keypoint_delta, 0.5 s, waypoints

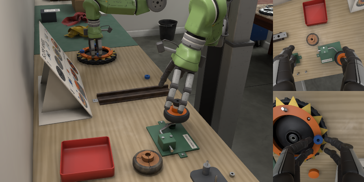R -204 562 1427, 0 100 0, 27 0 -96, 31, tips 18 -24 146, 18 23 147, -18 23 147, -18 -23 146. L 102 408 725, -31 95 -9, -3 8 100, 126, tips 18 74 147, 18 -74 147, -18 -74 147, -18 74 147. Base. Camera 1438, 1 48 88, 100 -1 0

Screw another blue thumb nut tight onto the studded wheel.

R513499488460501465539501533t500500500i500500500m500500500r500500500 L500500500 B500500500
